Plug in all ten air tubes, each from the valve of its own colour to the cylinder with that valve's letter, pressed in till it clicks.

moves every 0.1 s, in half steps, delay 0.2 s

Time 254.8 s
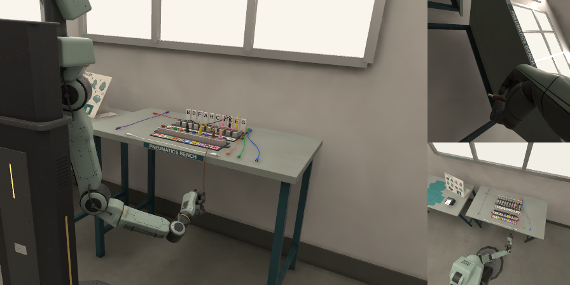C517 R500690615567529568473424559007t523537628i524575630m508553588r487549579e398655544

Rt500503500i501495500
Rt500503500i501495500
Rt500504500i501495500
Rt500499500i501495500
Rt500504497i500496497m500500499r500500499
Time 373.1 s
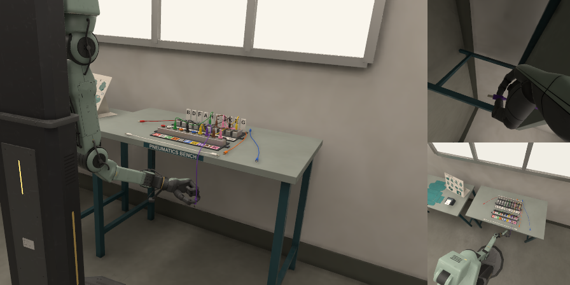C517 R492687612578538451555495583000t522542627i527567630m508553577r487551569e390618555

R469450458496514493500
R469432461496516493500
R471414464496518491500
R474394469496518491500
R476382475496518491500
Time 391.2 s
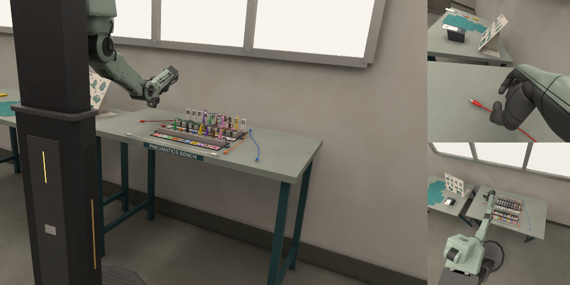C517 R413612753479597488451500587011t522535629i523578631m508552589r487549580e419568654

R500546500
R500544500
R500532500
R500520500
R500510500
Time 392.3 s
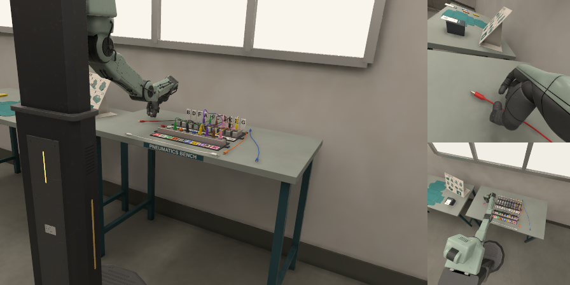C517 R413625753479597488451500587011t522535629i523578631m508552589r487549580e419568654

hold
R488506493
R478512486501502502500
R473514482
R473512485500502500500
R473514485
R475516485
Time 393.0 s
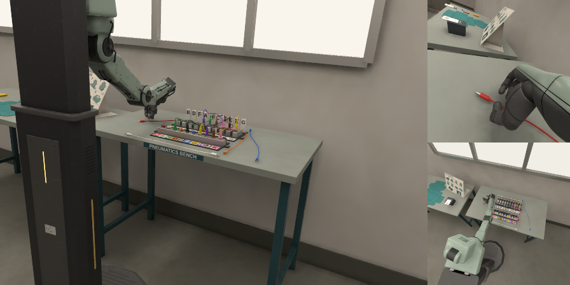C517 R407628750479597489452500588011t522535629i523578631m508552589r487549580e415576649

R480518489
R488522493t500501500i500499500
R495518496
R499512498t500502500i500498500
R500506500t500505500i501495500
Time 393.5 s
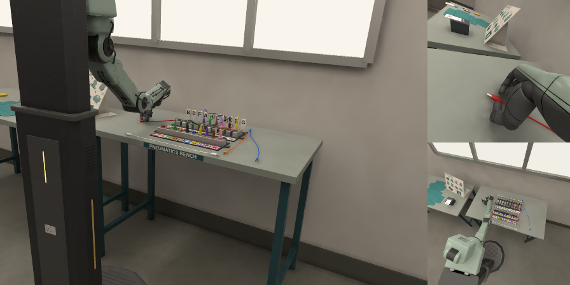C517 R403633747479597489452500588010t522535629i523577631m508552589r487549580e413581646

Rt500504500i501495500
Ri501495500
Ri500495500
Rt499501500i500495500
Rt499502500i500495500
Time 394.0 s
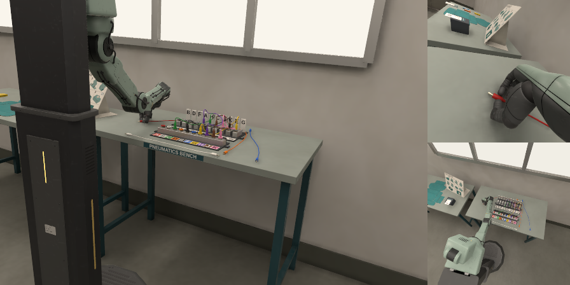C517 R403633747479597489452500588002t523540628i524570631m508552589r487549580e413581646

Rt500501499i501497498
Rt501508496i502492495m500500498r500500497
Rt502514493i503487491m500500496r500500496
Rt502516492i503485491
R500494500t502515494i502486493m500500496r500500497
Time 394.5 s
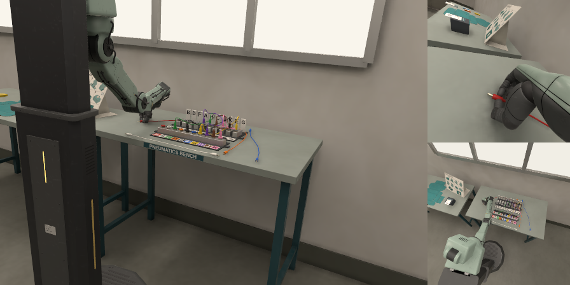C517 R403633747479597489452500588000t522541627i526566629m508552587r487549577e413581646

R500488500t502511496i501490496m500500496r500500497
R500476500t501507498i501494498m500500496r500500497
R500466500500502500500i501494497m500500496r500501497
R503452501499504496500t502507497m500500496r500501497
R503444501501504487500t502508496i502493495m500500496r500501497
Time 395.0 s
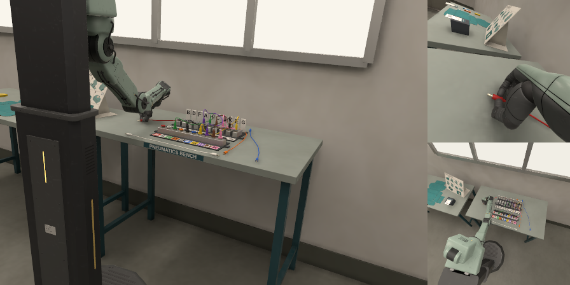C517 R403630747479597489452500588000t522542628i525566631m508552581r487549573e412581646

R502434503501508473500t502510495i502491494m500501497r500501497
R501428504500512461500t502512495i502489494
R500420507501516456500t502513494i502488493m500502499r500501498
R501416509503516454500t502515493i503486492m500501499r500501499
R503408508503516454500t502516491i503484490
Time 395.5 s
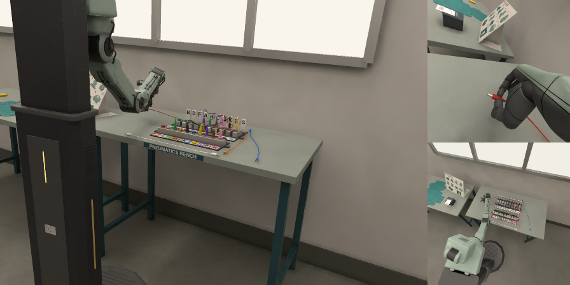C517 R405610748505599491463510592000t523542628i525566631m508554576r487551568e405581648

R504402507503518452500
R504396507505518451500t503518491i504483489
R503388508505518451500
R506384508506518452500
R508380509506518452500
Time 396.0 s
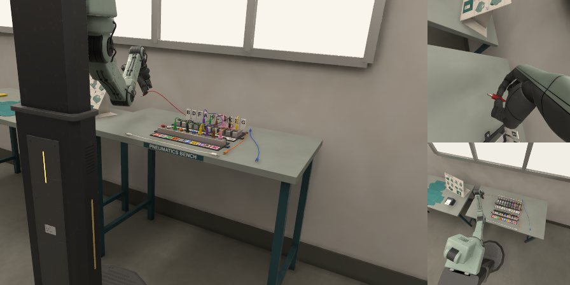C517 R408585750542591492484517597000t523542628i525566631m508554576r487551568e392572655

R512378507506520452500
R513376508507520449500
R514380510507518449500
R514382510508516451500
R514384510506516452500
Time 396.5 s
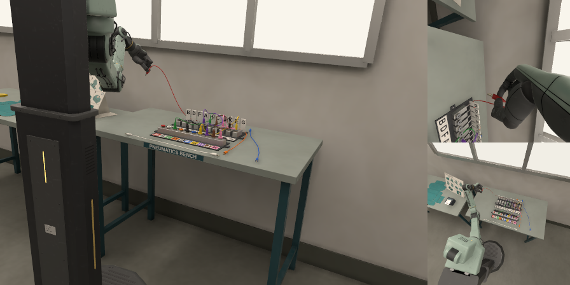C517 R412551752575565486509512599000t523542628i525566631m508554576r487551568e379556662

R517390510506516452500
R517400510507514457500
R517408510506512459500
R515416512505510468500
R513426513503506479500
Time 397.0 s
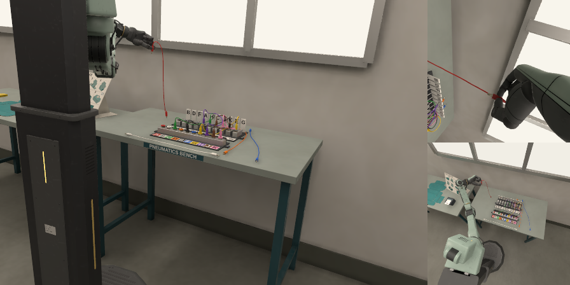C517 R418519754592531476526497596000t523542628i525566631m508554576r487551568e373542666

R512436511501504487500
R510444508
R509454506t502514494i503486492r500501499
R508464504t502510496i502490495m500500499
R507480503t502508497i502491496
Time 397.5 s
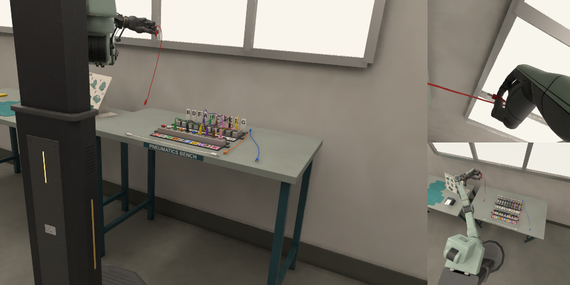C517 R421500756594518471531492595000t523542628i525566631m508554576r487551568e373527669

R503494501i502491495
hold
hold
hold
hold
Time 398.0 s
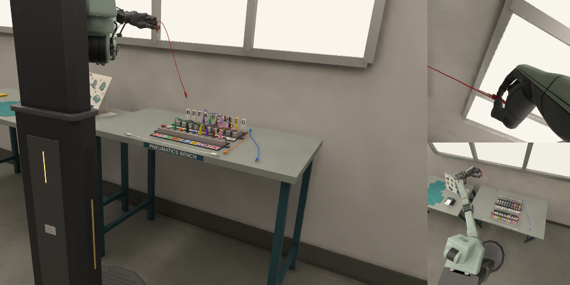C517 R422497757594518472530492595000t523542629i525566631m508554575r487552567e374525669

R501500487502500499500
R502500474502502499500
R501502466499504498500
R501500458501506497500t501508496m500500501
R501500448501508497500t501509496
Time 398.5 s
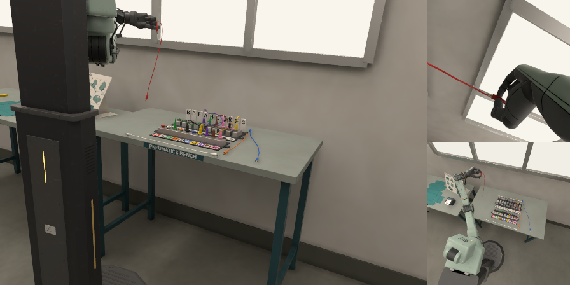C517 R422497753594518471531491595000t523542629i525566631m508554575r487552567e373532669

R503502437501510497500t501511495i502489493
R504502427501510497500t501513494i502487492
R502502421501512497500t502515493i502486491
R503502411501514497500t502516492i502484490
R503502401502514499500t502518490i502482488
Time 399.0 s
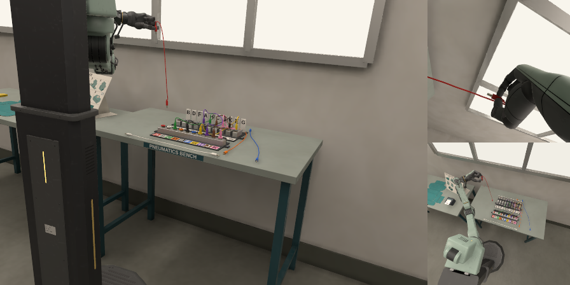C517 R423497733592516464538489592000t523542628i526566631m508554576r487552567e372546665

R505502393502514499500
R505500386501514497500
R503500377501516497500
R503502370502516499500
R504502364502516499500
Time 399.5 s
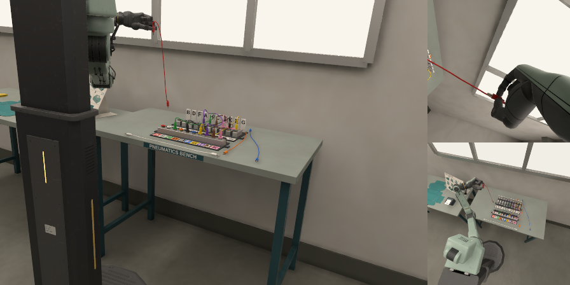C517 R424498702587515454548487587000t523543629i526566631m508554576r487552567e370562658

R507502360502518499500
R505502359500518500500
R505504359501516502500
R505512361503516501500
R503528370500516500500
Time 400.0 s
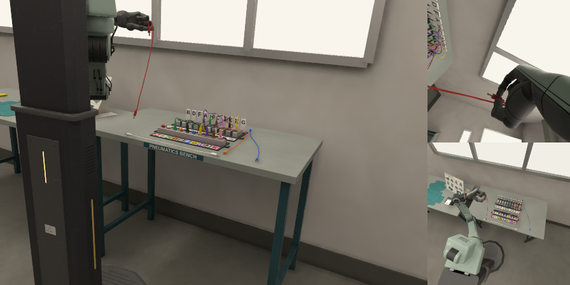C517 R425499663581516444559485580000t523543629i526566631m508554576r487552567e367573651

R505564393499514503500
R503596423498514504500
R502610457498512504500
R502612484498510504500
R499612496496510505500
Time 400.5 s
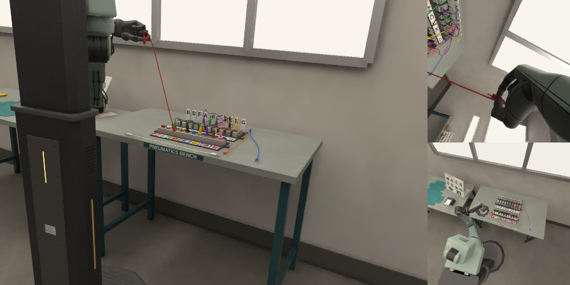C517 R426516637575517436566486573000t523543629i526566631m508554576r487552567e369592634

R498610501496508505500
R499602503498506504500t503518490
R501594502499506503500
R503584508499500503500
R505572521499494503500
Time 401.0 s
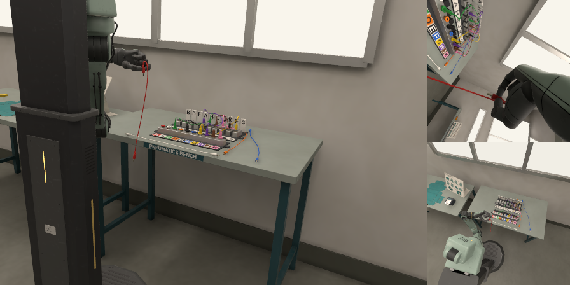C517 R426548636569517429572490568000t523543629i526566631m508554576r487552567e379609611

R509558545501484504500
R516550569501472504500
R522550589499466503500
R525554601499464503500
R526560610501462504500
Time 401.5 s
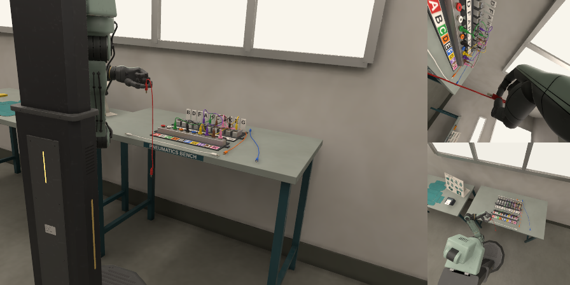C517 R429564649578517440562492578000t523543629i526566631m508554576r487552567e384613601

R528566616499462506500
R529572613499462506500
R527576607501462504500
R523580591501464504500
R518580573501464504500
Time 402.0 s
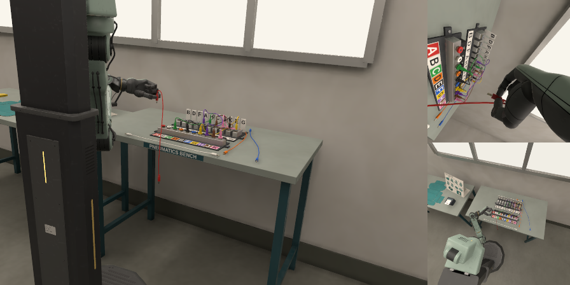C517 R438583681593520468534496594000t523543629i526566631m508554576r487552567e388614598

R511578548501466504500
R506572527501468504500
R503556512502474503500
R502538503501482502500
R500522500501488502500t504517491i502483489
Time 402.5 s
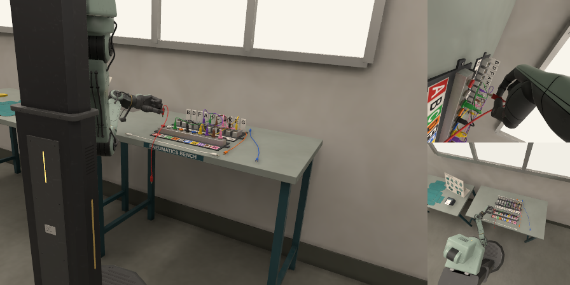C517 R442605696597524495506497600000t523543629i526566631m508554576r487552567e392617587

R500512500t503513494i501487492m500500499
Rt503508496i500491495
R500500500500498500500i501492495
hold
hold
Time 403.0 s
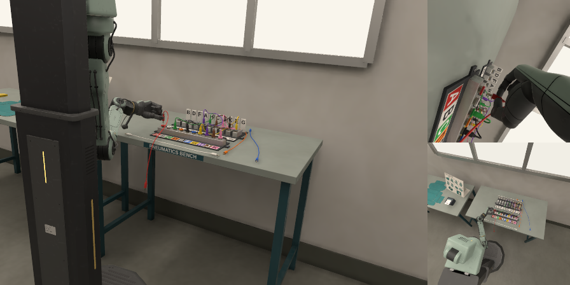C517 R442609697597525502499496600000t524542629i525566631m508554575r487552567e392618583

hold
hold
R498508504493498500500
R497516507487496499500
R498514504490498500500
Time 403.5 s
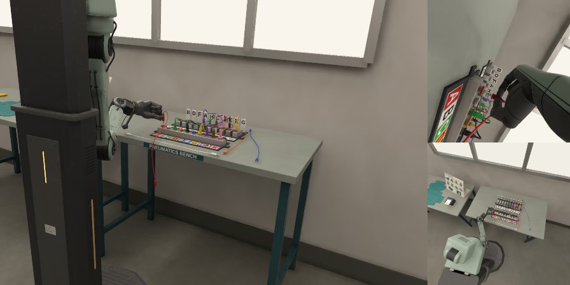C517 R442610697597525503498497600000t525542629i526566631m508554575r487552567e392618583

R500510500
R500508500
R500506500
R500504500
Rm500500501
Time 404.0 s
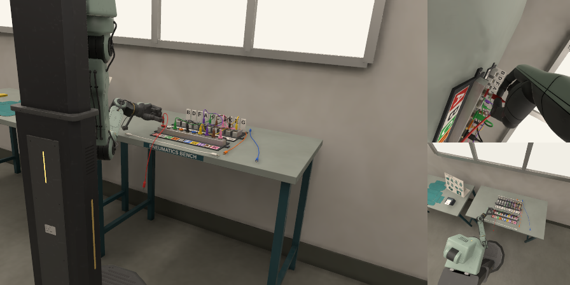C517 R441613697597524502497503600000t525542629i526566631m508554575r487552567e392618584

R500502500t501509496i501491495
Rt501511495i501489494
Rt502513494i502488493
Rt502512494i502489493
Rt502508496i501492495m500500499
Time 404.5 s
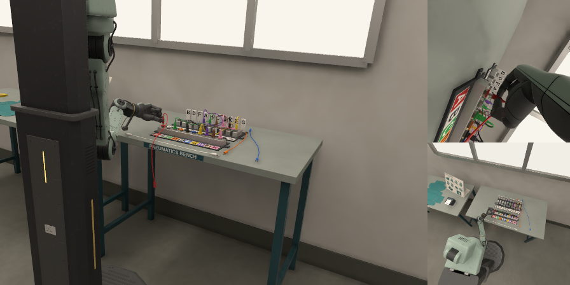C517 R441613697597525502497503600000t524542629i525566631m508554576r487552567e392618583

Rt501509496i500490494
Rt502508496i502492495
R500502500t502511495i502490494m500500501
R500506500t502513494i502488493
R500510500t503516492i503485491r500500501
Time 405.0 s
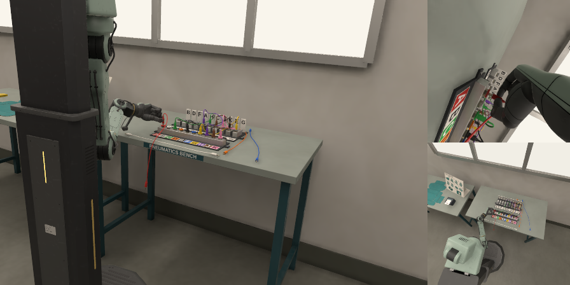C517 R441613697597525502497503600000t524542629i525566631m508554575r487552567e392618583

R500512500t503519490i504483489
R502514499t504521488i505480487
R502516499t504524485i505478484
R503514501t505526484i506476482
R502516499t505527483i506475481
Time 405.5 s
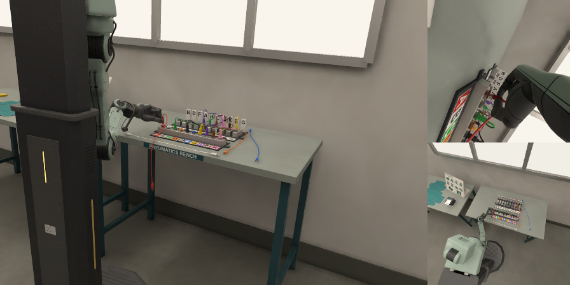C517 R441615697597524503497502600000t523543629i525566631m508554576r487552568e392618583

R502518499
hold
hold
hold
hold
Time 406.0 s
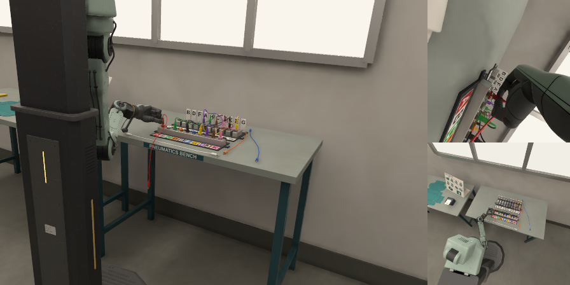C517 R441615697597524503497502600000t523543628i525566631m508554576r487552568e392618583

hold
hold
R503506501t505525484i506476482
R503500501t504519489i504481487
Rt501507497i501493497
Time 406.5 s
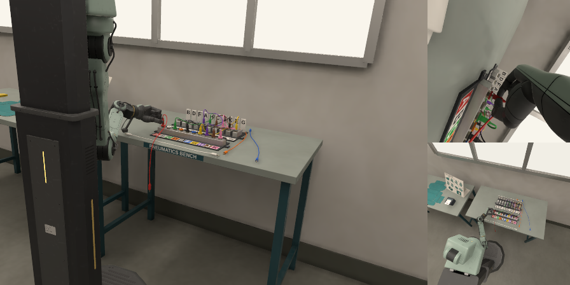C517 R441615697597525503497502600000t523543628i525566631m508554576r487552568e392618583

R500500500t499500500i500501500
Rt500499500
Rt500499500i500501500
Rt500499500i500501500
Rt500497500i500503500
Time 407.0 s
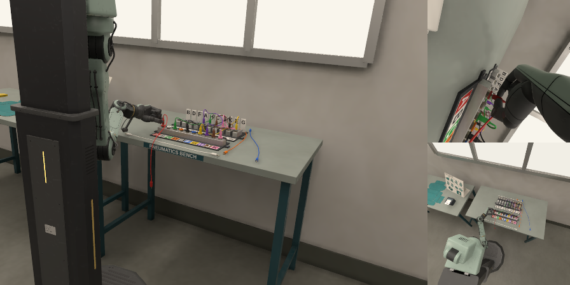C517 R441615697597525502497503600001t523541629i525568632m508554576r487552568e392618583

Rt500493500i499508499m500499504r500498503
Rt500494500m500499507r500497507
Rt499498500i499504500m500500507r500497508
R502498499503500501500t500502500m500500507r500499507
R504492499512504507500t500503500i500499500m499500506r500499505
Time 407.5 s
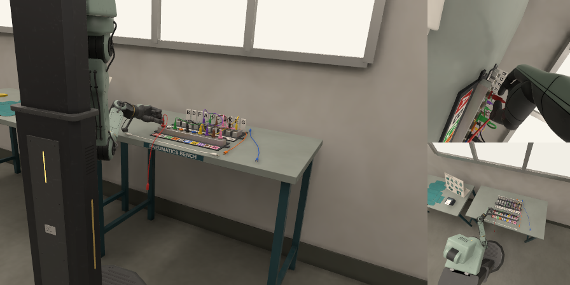C517 R441615697597525502497503600010t523535629i524575631m508553581r487550573e392618583

R506486498522508514500m499499505
R505482497527510518500m500500502r500500502
R505482497527508515500m500500502
R504488499517504510500
R502496499505502504500
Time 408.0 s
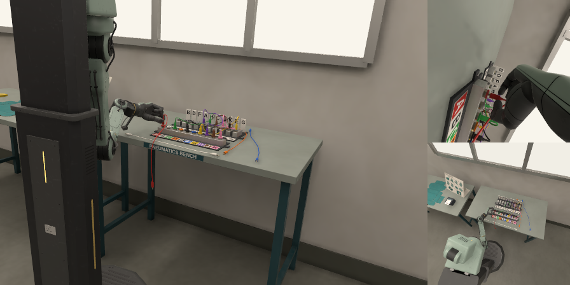C517 R442612697593535502504483599007t523538629i524575631m508553589r487549579e392618583

hold
R500502500t499501500i500498500
Rt500504500i501495500
Ri501495500
Rt500504500i501494500
